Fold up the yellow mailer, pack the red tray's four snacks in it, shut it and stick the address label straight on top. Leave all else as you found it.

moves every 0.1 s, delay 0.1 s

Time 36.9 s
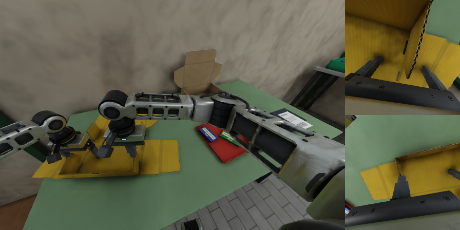C542 R464600305500600495400500497000e535553311 L404619314500600500400500496109e378554247 E488541

L501490489
L501492479
L501500471
L501506471
L501515481
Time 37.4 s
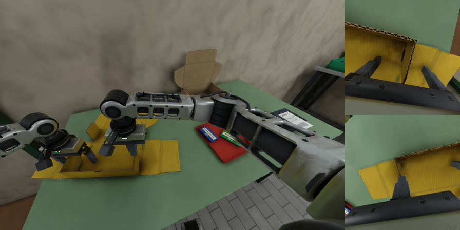C542 R464600306500600495400500497000e536553311 L405617305500600500400500496110e375552240 E488541

R500505499 L500521493
R500495507500500499500 L500517499
R499485519502500499500
R497486535504500500500
R497495545505500500500
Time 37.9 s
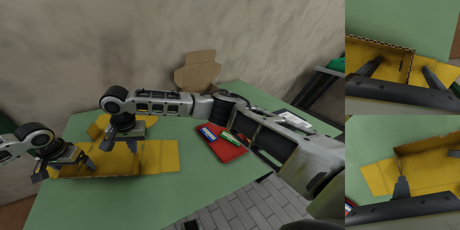C542 R464597310500600497400500497000e535551312 L405620301500600501400500496110e373552236 E488541

R498500550507500500500
R497501551507500500500
R497501552507500500500
R497501551507500501500e492490499
R497501551507500501500e488489498
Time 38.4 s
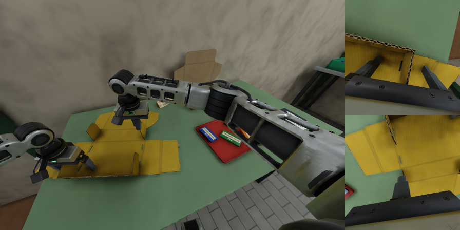C542 R463595336500600509400501497000e532546312 L405619301500600501400500496110e373552236 E488541

R497503549507500500500
R497513541506500500500
R497524530505500500500
R498531516
R498531504
